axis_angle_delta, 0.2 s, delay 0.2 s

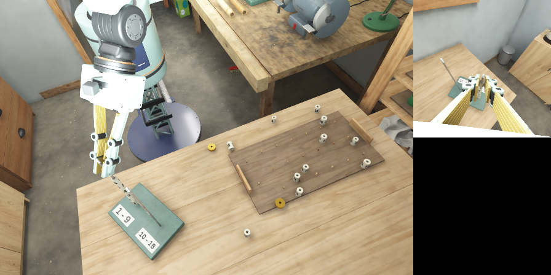R 689 -144 267, 45 -50 -74, -74 -67 0, 15. Camera 1100 46 805, -57 12 -81, 36 93 -12

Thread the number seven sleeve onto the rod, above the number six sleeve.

position: 0.0 0.0 -2.5; rotation: 0.53 0.29 0.80 0.2; gripper: 0.0
